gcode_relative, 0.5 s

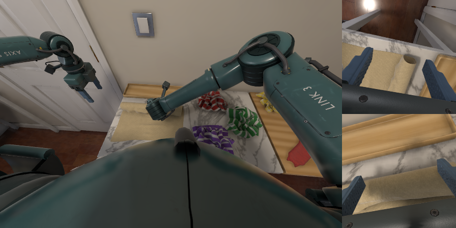R 493 80 932, 76 1 -65, 1 -100 0, 110. L 449 395 1004, 1 -1 -100, 100 2 1, 76. Base. Head 6 54. Camera 102 8 1376, 58 6 -81, 10 -100 0

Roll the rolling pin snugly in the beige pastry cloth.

T1 G91 G1 X13.7 Y25.3 Z-9.4
T2 G91 G1 X-0.5 Y0.5 Z-0.6
